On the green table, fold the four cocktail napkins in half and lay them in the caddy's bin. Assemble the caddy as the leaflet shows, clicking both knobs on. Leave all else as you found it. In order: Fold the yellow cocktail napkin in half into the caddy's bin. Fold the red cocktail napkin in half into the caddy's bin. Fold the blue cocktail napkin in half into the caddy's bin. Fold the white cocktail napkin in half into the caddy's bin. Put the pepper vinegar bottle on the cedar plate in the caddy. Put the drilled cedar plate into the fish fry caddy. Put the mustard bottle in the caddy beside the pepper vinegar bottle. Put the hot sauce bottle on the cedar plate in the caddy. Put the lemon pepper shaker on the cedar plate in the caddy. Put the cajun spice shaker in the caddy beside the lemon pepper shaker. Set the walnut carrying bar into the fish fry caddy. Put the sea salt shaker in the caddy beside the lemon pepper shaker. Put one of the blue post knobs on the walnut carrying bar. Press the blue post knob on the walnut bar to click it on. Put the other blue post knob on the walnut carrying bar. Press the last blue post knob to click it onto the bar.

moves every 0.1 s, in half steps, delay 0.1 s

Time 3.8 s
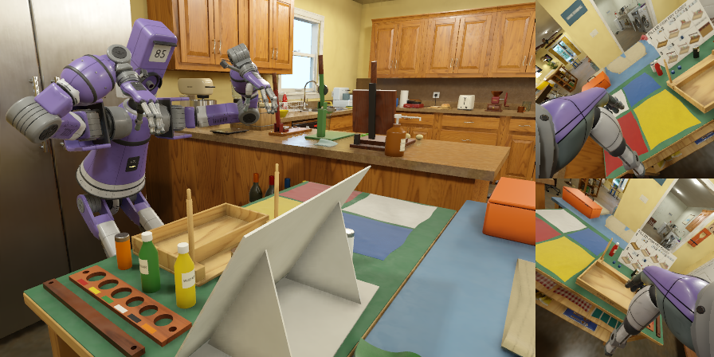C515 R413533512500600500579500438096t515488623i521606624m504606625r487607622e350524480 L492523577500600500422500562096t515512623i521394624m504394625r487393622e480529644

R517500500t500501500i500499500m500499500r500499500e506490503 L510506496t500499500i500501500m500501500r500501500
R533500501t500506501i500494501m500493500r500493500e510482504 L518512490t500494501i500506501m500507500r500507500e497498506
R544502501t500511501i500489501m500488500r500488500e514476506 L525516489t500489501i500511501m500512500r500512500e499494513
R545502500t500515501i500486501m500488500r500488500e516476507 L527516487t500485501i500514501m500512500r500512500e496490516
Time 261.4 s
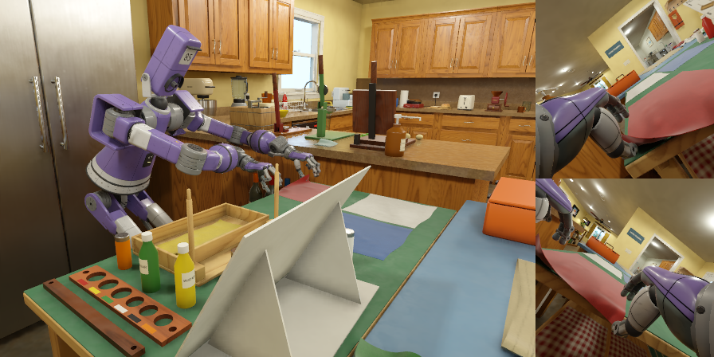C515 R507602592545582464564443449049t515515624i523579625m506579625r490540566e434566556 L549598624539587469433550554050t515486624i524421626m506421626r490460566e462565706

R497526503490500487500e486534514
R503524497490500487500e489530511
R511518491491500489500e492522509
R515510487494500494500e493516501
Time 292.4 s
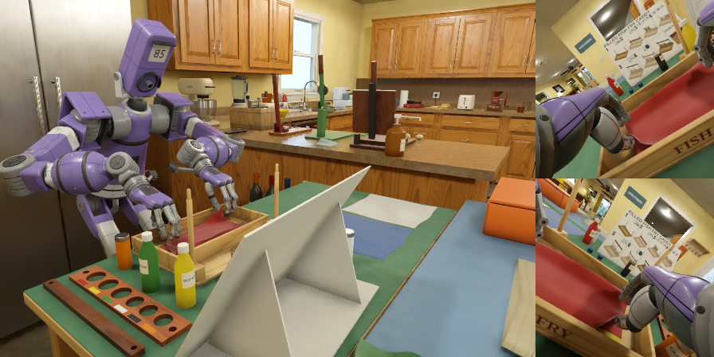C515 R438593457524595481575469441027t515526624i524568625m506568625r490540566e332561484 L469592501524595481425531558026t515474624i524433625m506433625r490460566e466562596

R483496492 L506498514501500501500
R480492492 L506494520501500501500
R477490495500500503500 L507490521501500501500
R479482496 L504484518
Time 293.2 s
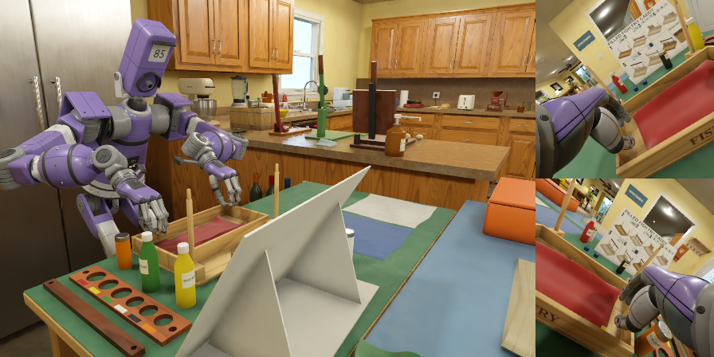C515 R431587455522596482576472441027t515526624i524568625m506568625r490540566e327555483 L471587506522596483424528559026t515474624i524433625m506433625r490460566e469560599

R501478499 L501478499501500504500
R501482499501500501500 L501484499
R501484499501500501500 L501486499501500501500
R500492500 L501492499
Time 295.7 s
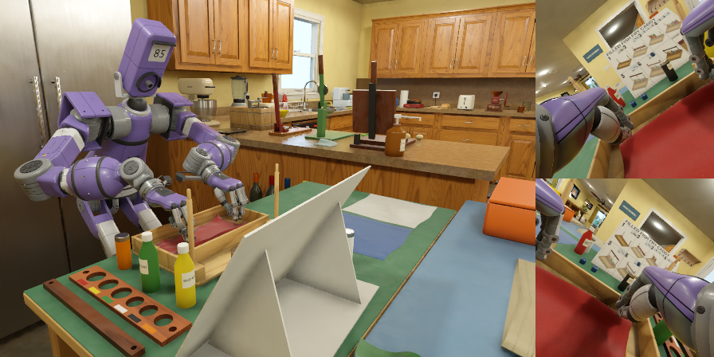C515 R452591451533591474572458445000t515540624i524550626m506551626r490540566e344565485 L479592487533591474428542556000t515458624i524450625m506450625r490460563e461562588

Rt501510496i498495497m499495497 Lr500500497
Rt500503499i499499499m500499499r500500497 Lr500499498
R501500499m500499499r500500497 L501500499
R503502494 L504502496
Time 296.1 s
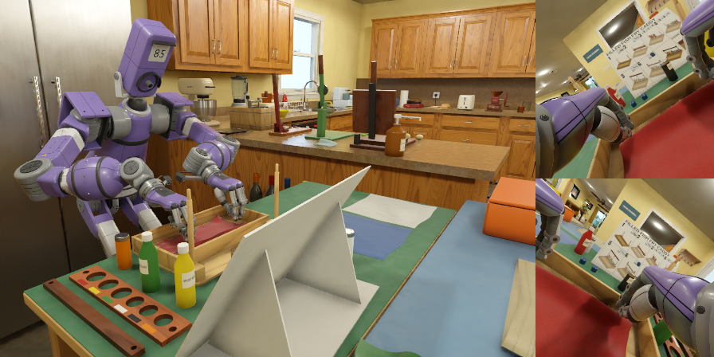C515 R452591451533591474572458445000t515541624i523551625m506550625r490540562e344565485 L479592487533591474428542556000t515458624i524449625m507449625r490459561e461562588

R507504493r500501498 L507504493e500492494
R508506491 L507504493
R508506491500500497500 L507504493
R506504491 L507506493500500497500
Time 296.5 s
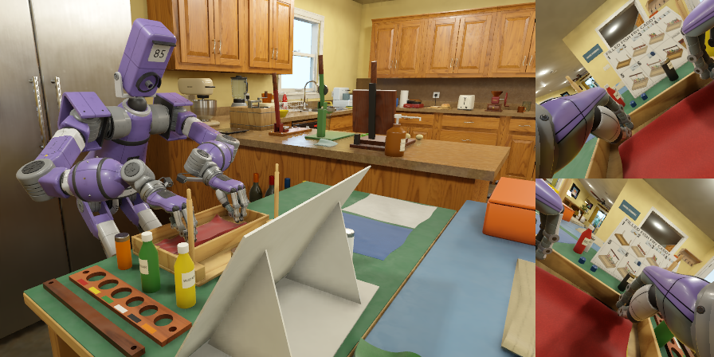C515 R454592449533591474572458445000t515541624i523551625m506550625r490541560e345566485 L480593485533591474428542555000t515458624i524449625m507449625r490459561e460561587

R506506491 L508506494
R506506491 L507506496
R507508493 L508508494
R506508491 L506508494
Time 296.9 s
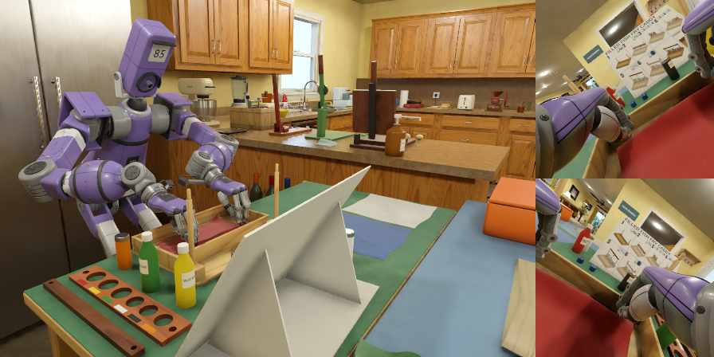C515 R455594448534590474571457445000t515541624i523551625m506550625r490541560e347566486 L482594484534590474429543555000t515458624i524449625m507449625r490459561e460561586

R504508493 L506508494
R506508494t501506498i499494498m500496498 L507508496
R506510494t501510497i499492498m500494498r500501499 L507510496
R504510493t501510496i499492497r500501498 L504510496
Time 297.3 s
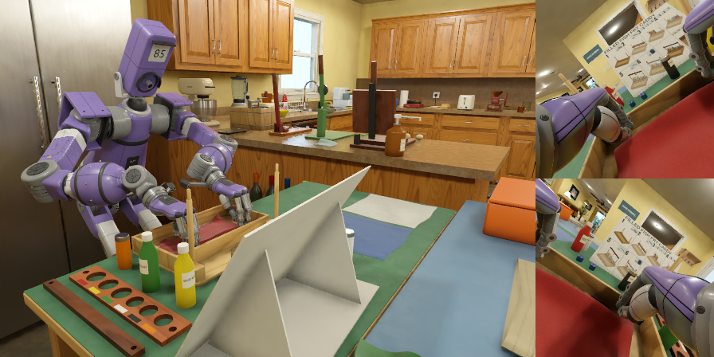C515 R456595446534590474571457445000t515541624i524549625m506549625r490541560e348567486 L484596483534590474429543555000t515458624i524449625m507449625r490459561e459561585

R503510494r500501497 L504510496
R501510496m499495497 L504510496i499503500
R503512497r500501498 L504510499t501493498i498505499m499503499
R503508497 L501506499t501489496i498507498m499505498r500500498
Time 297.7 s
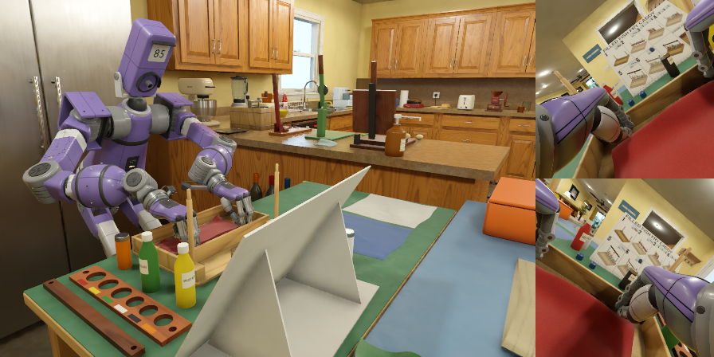C515 R456597445534590474571457445000t515541624i524547624m506547624r490543557e349568486 L484598482534590474429543556000t515458624i524450626m506450625r490459561e458562584

R500500500 L501500499r500499497
Rr500500499
L500498500r500499498
R501500499 Lr500499498
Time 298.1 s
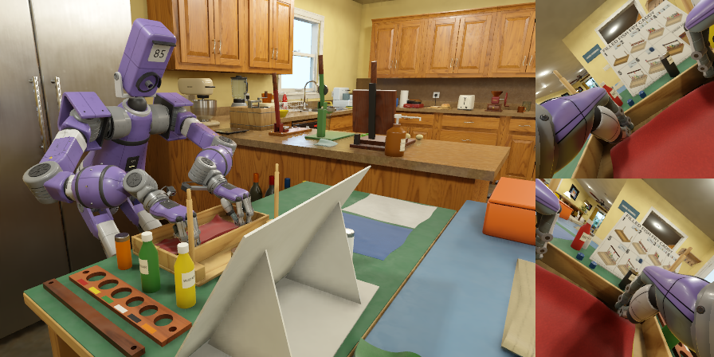C515 R456597446534590474571457445000t515541624i524547624m506547624r490543556e349568486 L484598482534590474429543555000t515457624i524451625m506451625r490458558e458562584

hold
hold
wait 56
R499486504504500504500 L496488504503502506500
R493476510507500510500 L492478509506502508500
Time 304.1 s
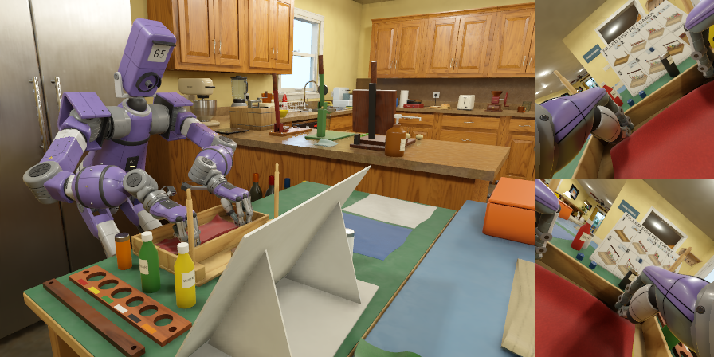C515 R456596446533591475572458444000t515541624i524547624m506548624r490543556e349567486 L484597483533591475428541556000t515457624i524451625m506451625r490457556e458562585

R486476517510500515500 L486478514510500513500
R480492523511500517500i497495498 L480490517511500517500
R479496527514500517500 L478498520514500520500
R479504527516500518500 L479502521514500517500i498504498
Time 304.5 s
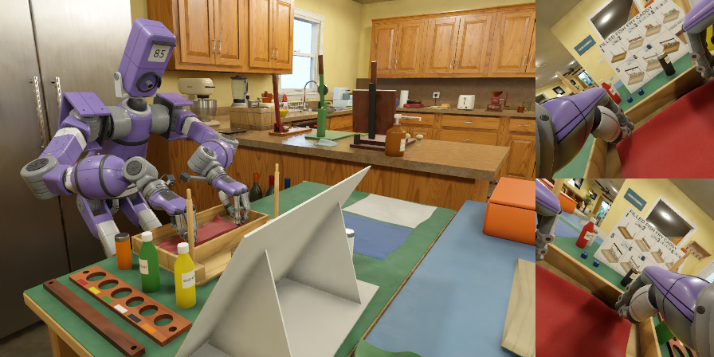C515 R452594451523596482576471441000t515541624i524548625m506548624r490543556e348563485 L480594486522596482425529559000t515457624i524451625m506451625r490457556e460560585

R485510521511500514500t500503500i499500500m500501500 L482510519510500513500t500497499i499501499m500501499r500500499
R489520514506500508500r500499502 L487518513506500508500r500501501
R493516507r500499503 L493516507r500501503
Rm500499499r500499503 L497506503501500501500
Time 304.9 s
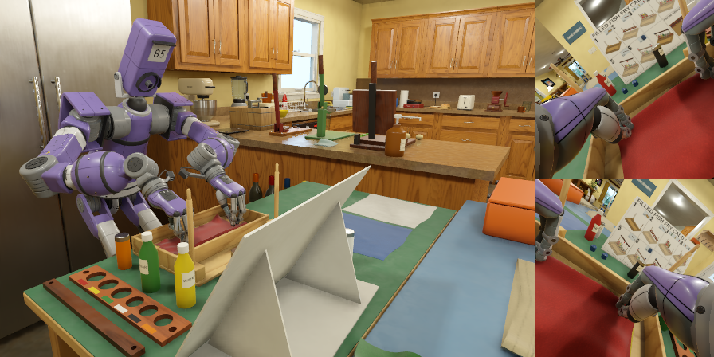C515 R450597454516598487577479440000t515541624i523550625m506550625r490542557e348563484 L477597490516598487423521560000t515458624i524449625m506450625r490458557e460561586

Ri500498499r500499503 L500500500r500501503
R500500500
hold
hold
R500504500 L500502500
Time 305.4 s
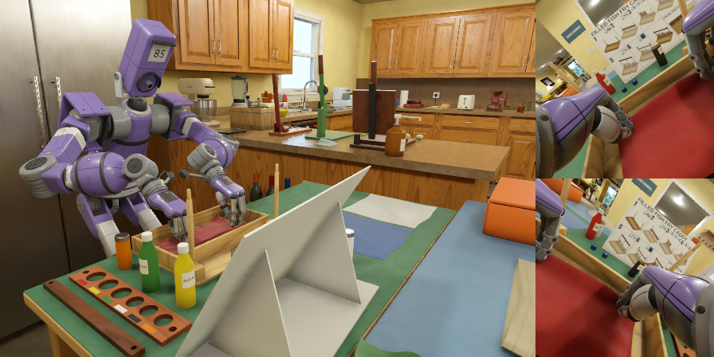C515 R449596454516598487577479440000t515542624i524550625m506550625r490541560e348563484 L477597490516598487423521560000t515458624i524449625m506450625r490459560e460560586

R500506500 L500504500
R500508500 L500506500
R499508501 L499506499
R499508501 L499506499t501495499i499504499r500500501
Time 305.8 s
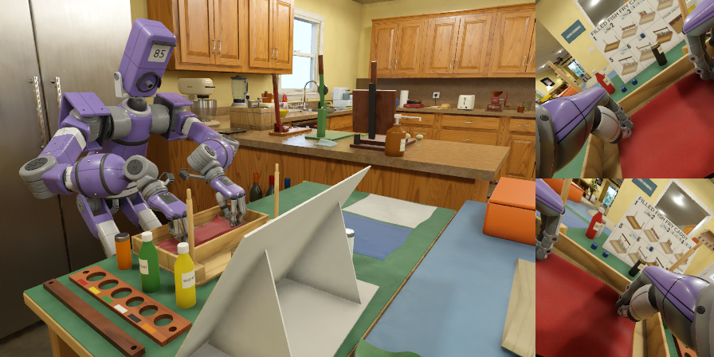C515 R449598454516598487577479440000t515542624i524550625m506550625r490541560e348563485 L477598489516598487423521560000t515458624i524449625m506450625r490459560e460561586

R499508499 L500506500t501491497i498506498m500504498r500500499
Lt501489496i498507498m500505498r500499498
R500502500t501504498i499494498m500496499
Rt501508497i498492498m500494498 Lr500499497
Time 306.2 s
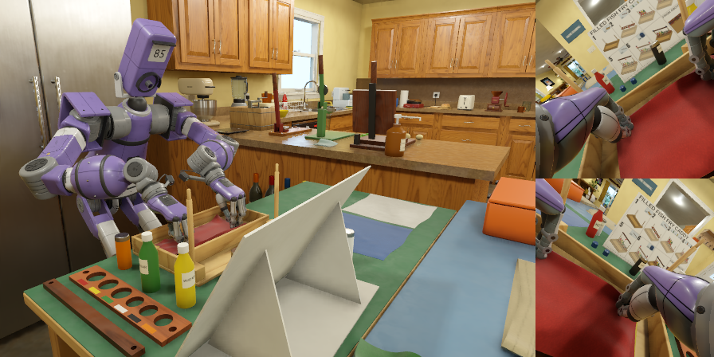C515 R449599454516598487577479440000t515542624i524550625m506550625r490541560e348564485 L477599489516598487423521560000t515457624i524450626m506450625r490458559e460561586

Rt501510496r500501498
Rr500501497
Ri498494497m499495497
R503500497t501511496r500501498 L503500497r500499499
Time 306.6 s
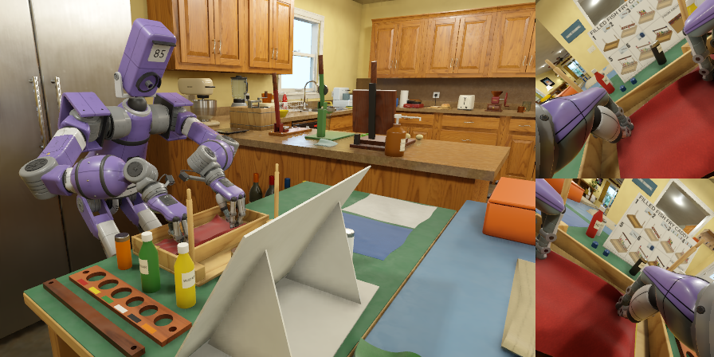C515 R449599454516598487577479440000t515541624i524547625m507548625r490542558e348564485 L477599489516598487423521560000t515457624i524451625m506450625r490457556e460561586

R506500491500502500500r500501498 L506500494501498499500
R507500490m499495498 L507500493
R506500489 L508500494
R507500490 L507500493
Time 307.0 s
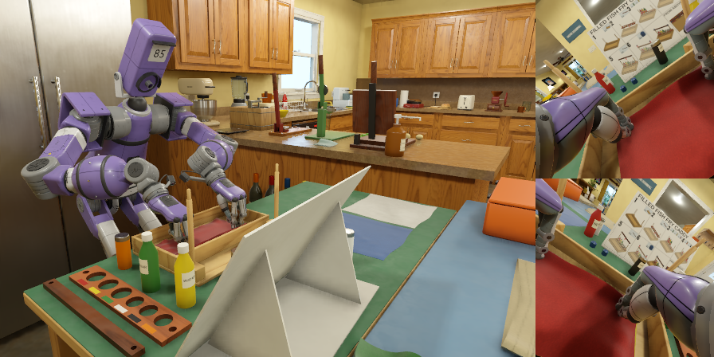C515 R450599452516598487577479439000t515541624i523546624m506547625r490543556e349564485 L478599488517598488423521560000t515457624i524451625m506450625r490456556e459561585

R506500489 L507500493
R506500489 L507500493
R506500489 L508500494
R507500490 L508500494
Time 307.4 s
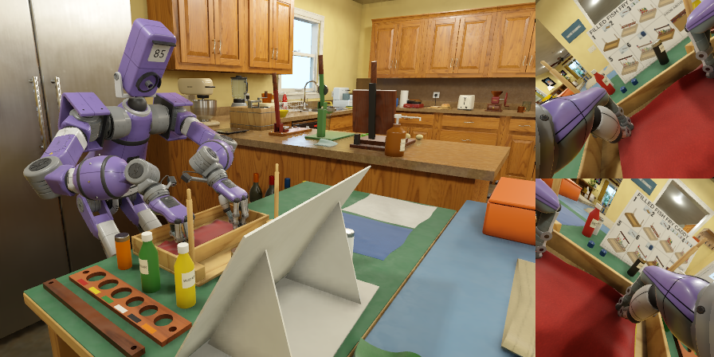C515 R452599450516598487577479439000t514540624i523546624m506547625r490543556e351564485 L480599487517598488423521560000t515457624i524451625m506450625r490456556e458560584

R506500491 L508500494
hold
R501500499
hold
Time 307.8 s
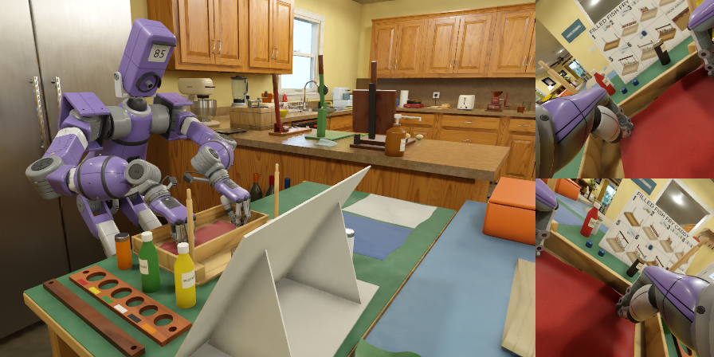C515 R452599449516598487577479439000t514540624i523546624m506547625r490543556e352563485 L481599486517598488423521560000t515457624i524451625m506450625r490456556e458560583

L500500500
R500498500 L500498500
R500486500 L500486500e506486500
R497472500500498500500 L497470503
R490462504 L493460507500500503500
R483456509501498501500 L489454514
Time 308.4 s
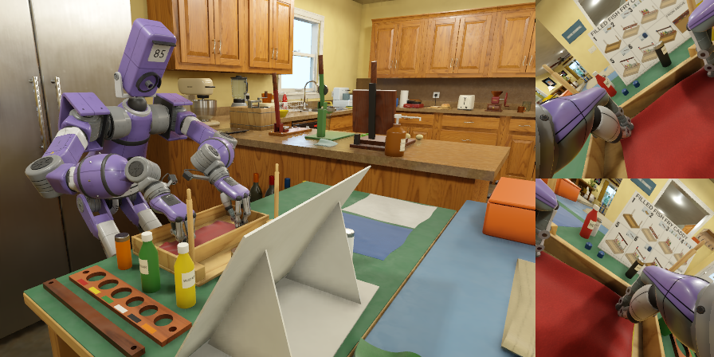C515 R452595449516598487577479440000t514540624i523546624m506547625r490543556e351562484 L480595487517598488423521560000t515457624i524451625m506450625r490456556e459557584

R469450520503500503500t501503499i502508503m500504500r500499502e472474489 L480448528503500503500t501499499i500497500m500496500r500501502
R454448530504500504500t501486500i502519503m501518501r500499505e459470488 L468446544504502504500t500516501i502484501m501484501r500503506
R442448539504500504500t501477501i502529502m501528501r500497507 L459448555503502506500t501522501i502471501m501473501r500502506
R438454543504500507500t500475500i500526499m500522500r500498507 L455454560504500507500t500526500i501475499m500479500r500503507
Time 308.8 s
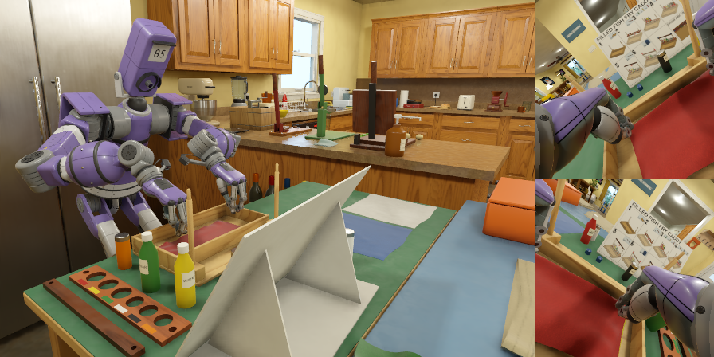C515 R445585454515598489578482440006t515536624i525557627m507558625r490542559e343556482 L475584493514598489423518561006t515464624i525443627m507441625r490459559e464554589

R438462546506500508500i499517499m499516500r500499505 L455462560507500507500t500517500i499484499m499485500r500501506
R442468544507502507500i498508499r500500503 L457468555507500507500i498494499e516488518
R447476540507502507500t500497500r500500502 L459476553507500507500m500496500e514490520
R456484536504500507500 L464484546506500506500e511494517
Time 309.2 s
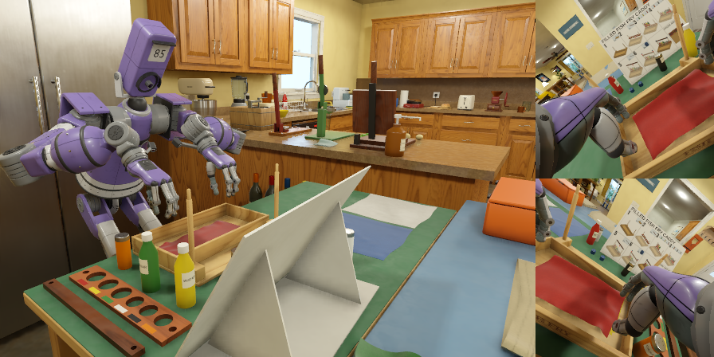C515 R432577463511599492578487439048t515515624i524579626m506578626r490540565e334552482 L466577506510599492422513561048t515485625i524422626m506421626r490460566e468553594

R465488530504500504500 L469490537504502504500
R470494524504500504500 L475494528504502504500
R483496514 L486498517
hold
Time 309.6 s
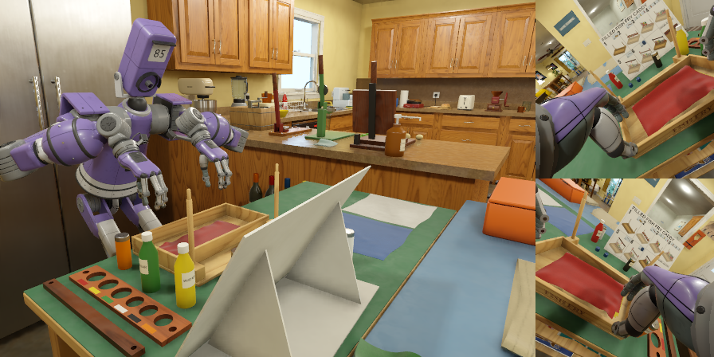C515 R425575469507600494578491438050t515514624i523580626m506579626r490540566e329551482 L460575513507600494422509562050t515486625i524421626m507420626r490460566e469553596

R500500500
hold
hold
B502503500
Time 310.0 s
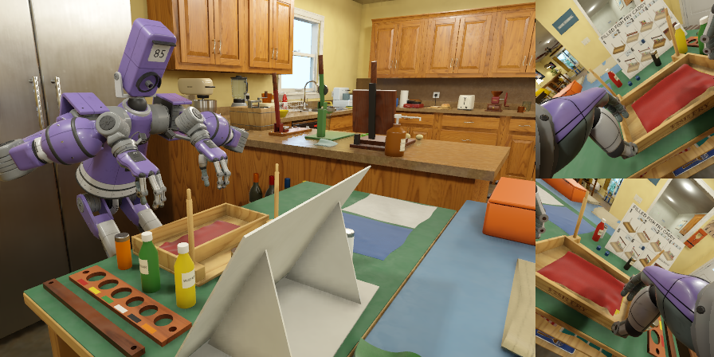C515 R425575469507600495578491438050t515514624i523580626m506579626r490540566e329551482 L460575513507600495422509562050t515486625i524421626m507420626r490460566e469553596

B506509500
B511516500
B516522500
B520527500
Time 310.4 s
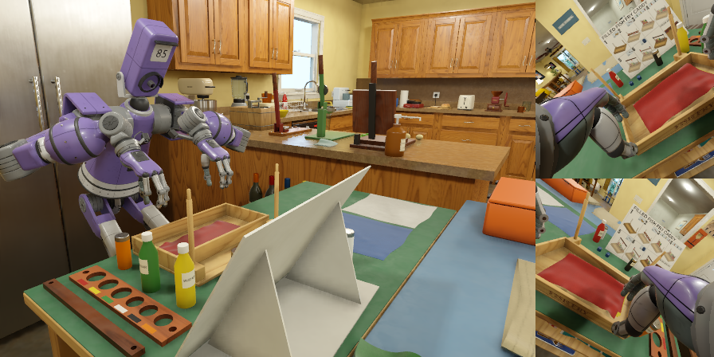C515 R429575470507600495578491438050t515514624i523580626m506579626r490540566e336551484 L464575515507600495422509562050t515486625i524421626m507420626r490460566e476553598

L503500500 B523531500
B525534500
B526536500
B526536500
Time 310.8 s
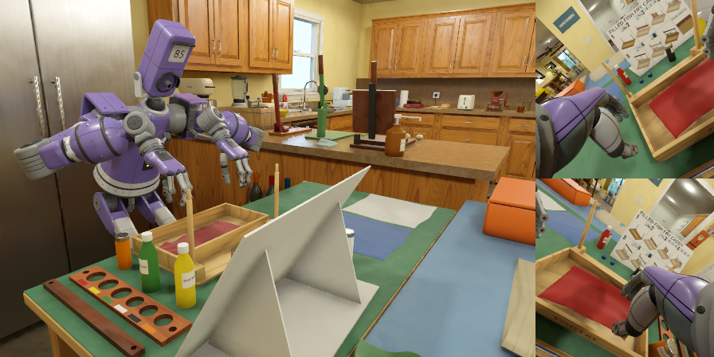C515 R445575475507600495578491438050t515514624i523580626m506579626r490540566e352551488 L481575519507600495422509562050t515486625i524421626m507420626r490460566e492553602

B526537500
B525535500
B523532500
B521528500
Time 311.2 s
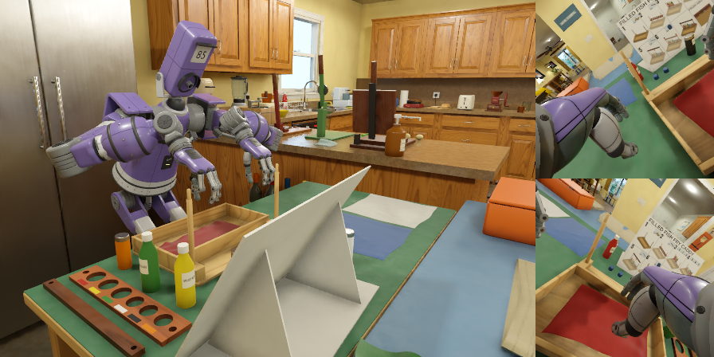C515 R463575480507600495578491438050t515514624i523580626m506579626r490540566e370551493 L498575524507600495422509562050t515486625i524421626m507420626r490460566e509553607

B517523500
B513517500
B508511500
hold
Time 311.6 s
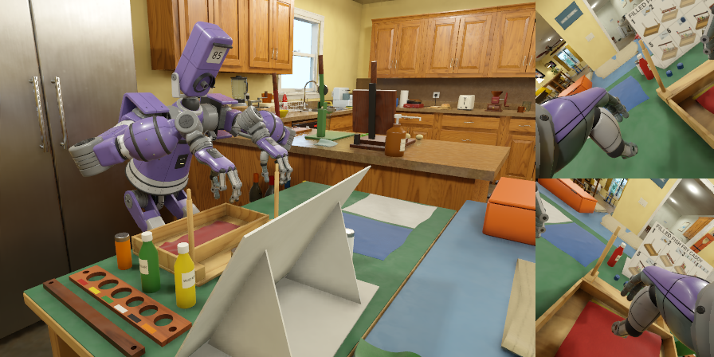C515 R474575482507600495578491438050t515514624i523580626m506579626r490540566e379551495 L509575527507600495422509562050t515486625i524421626m507420626r490460566e519553609

hold
hold
R506500514 L509500511 B500501500
R514500528501500501500 L520502525501500501500
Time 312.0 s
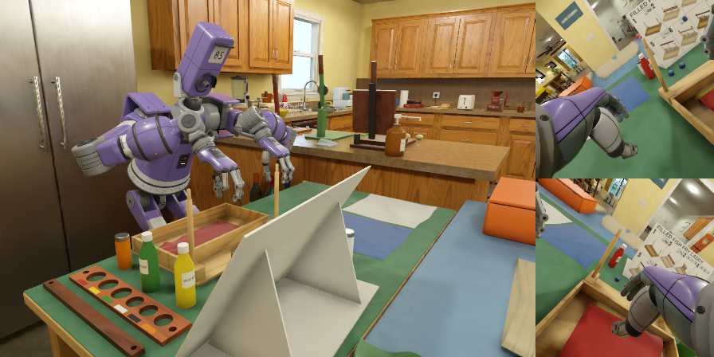C515 R474575483507600495578491438050t515514624i523580626m506579626r490540566e379551495 L509575527507600495422509562050t515486625i524421626m507420626r490460566e519553610

R517500537 L526502534
R517500537501500501500 L524500535501500501500
R519502541501500501500 L526500537501500501500
R523500545 L530500541
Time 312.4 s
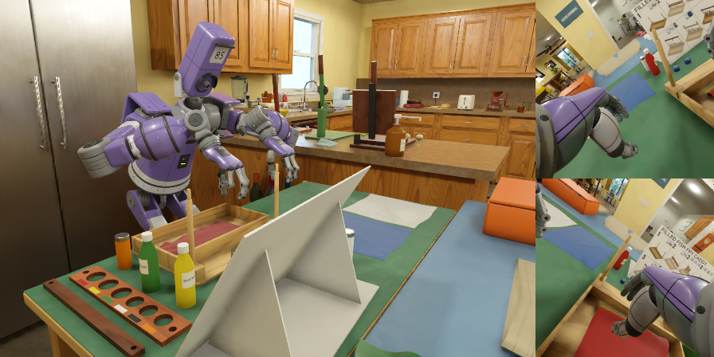C515 R478575490506600495578492438050t515514624i523580626m506579626r490540566e385552495 L514575534506600495422508563050t515486625i524421626m507420626r490460566e522554618

R529500551501500504500 L537502545503500503500
R533500552 L540504548503500503500e517498554
R540502553503500503500 L547504552503500503500e517496562
R547504558503500503500 L553504558503500503500e516498569
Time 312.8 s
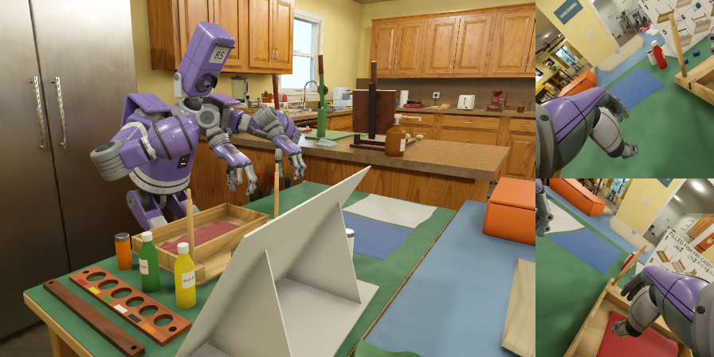C515 R484575501504600496578494438050t515514624i523580626m506579626r490540566e396555496 L522575543504600497422506563050t515486625i524421626m507420626r490460566e526554629

R557502556503500503500 L561504560501500504500e513498572
R565506556504500504500 L567506563504498504500
R578508557504500504500e596500525 L575508566504498504500
R584514560503500506500e598498532 L578512569504500504500
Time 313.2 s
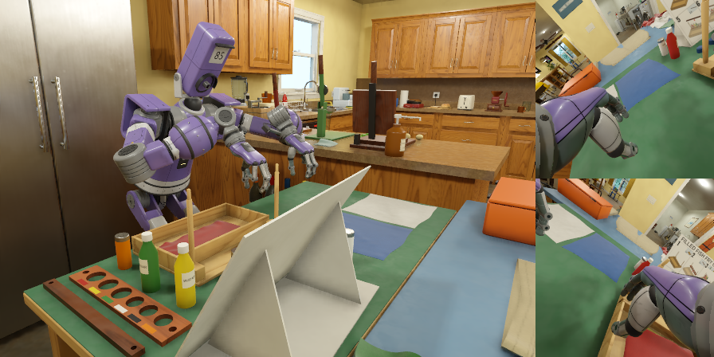C515 R496576512502600499578498438050t515514624i523580626m506579626r490540566e414556499 L535577556502600499422502562050t515486625i524421626m507420626r490460566e528554644

R582518559503500506500e592500538 L581514569503500506500
R580522556504500504500e582502542 L580516564503500506500
R574522542503500503500 L578518555503500503500
R571524525503500503500 L577520545503500503500
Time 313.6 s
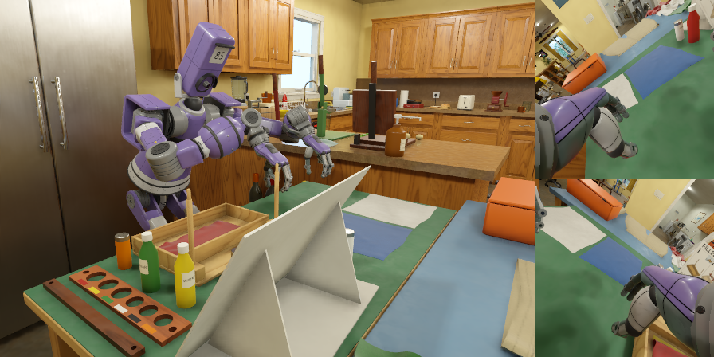C515 R513580524497600502578503438050t515514624i523580626m506579626r490540566e432556507 L551579569498600501422498562050t515486625i524421626m507420626r490460566e527553657

R569528498503500503500 L578526523504500504500
R573530474503500503500 L582528499504500504500
R575532458 L582532480503500503500
R572532453501500501500 L578532470501500501500
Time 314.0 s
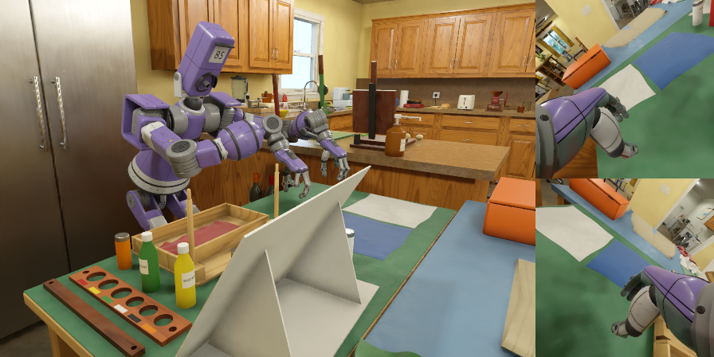C515 R528586523494600504578507438050t515514624i523580626m506579626r490540566e442555515 L568585573495600504422493562050t515486625i524421626m507420626r490460566e528554654

R562532454501500501500 L568532468501500501500
R552528459503500500500 L556530468501500501500
R546526461 L549528467
R544524464501500499500 L544528464503500500500
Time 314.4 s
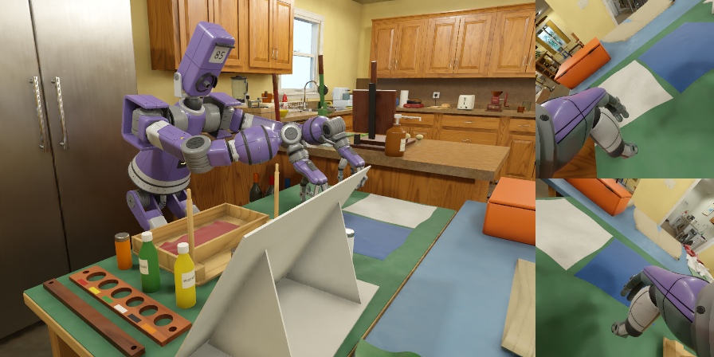C515 R540592515492599506578510438050t515514624i523580626m506579626r490540566e451552523 L581591567492600505422491562050t515486625i524421626m507420626r490460566e528554642

R534524469500500500500 L535528470
R522524477 L524526476
R513526487 L513528487
R506528494 L504528493
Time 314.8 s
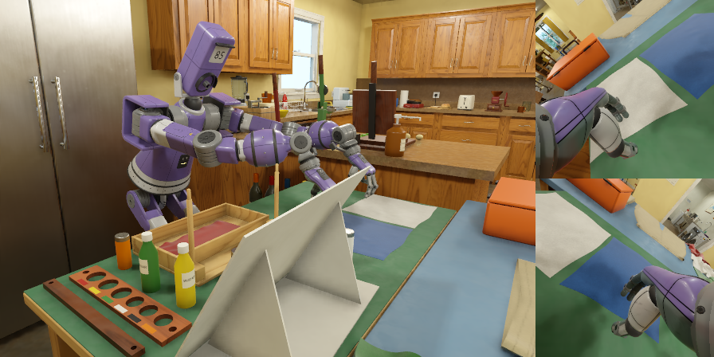C515 R546597509492599507578511438050t515514624i523580626m506579626r490540566e456550530 L588597562492599507423490562050t515486625i524421626m507420626r490460566e527554632

R500520497 L501520499500498500500
hold
hold
hold
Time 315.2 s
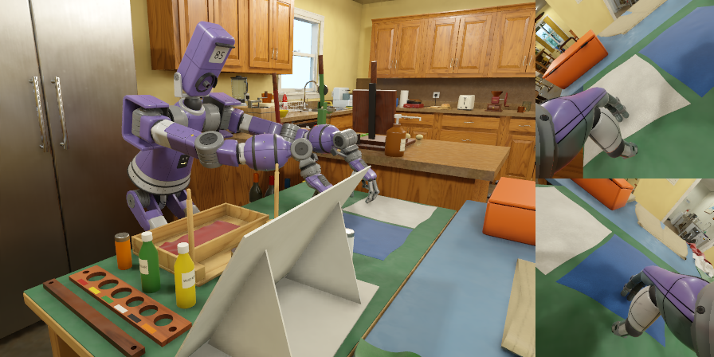C515 R546600509492599506578510438050t515514624i523580626m506579626r490540566e456552530 L588600561492599507422490562050t515486625i524421626m507420626r490460566e526555631

hold
hold
L499500499
L500500497
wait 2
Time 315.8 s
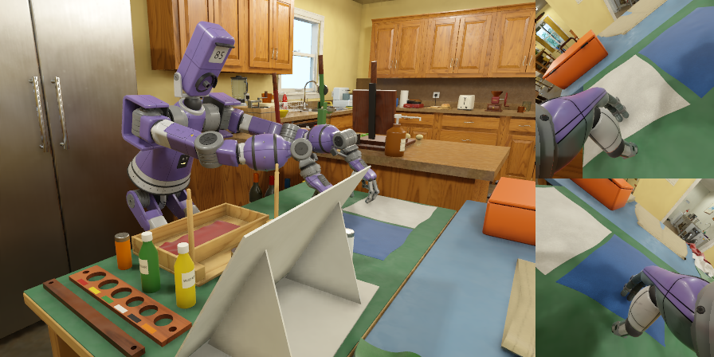C515 R546600509492599506578510438050t515514624i523580626m506579626r490540566e456552530 L588600561492599506422490562050t515486625i524421626m507420626r490460566e526555631

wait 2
R500502500
R500504500 L499502501
L499504501
R500504500 L500506500
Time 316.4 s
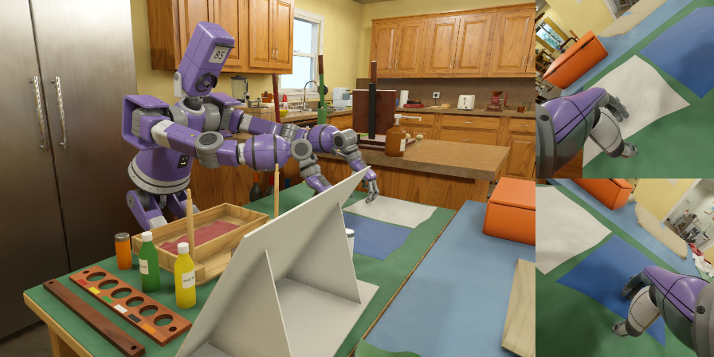C515 R546601509492599506578510438050t515514624i523580626m506579626r490540566e456552530 L588601561492599506422490562050t515486625i524421626m507420626r490460566e526555631

R500504500 L500504500
R500504500 L500504500
R499504501 L500504500
R499506501m500501500
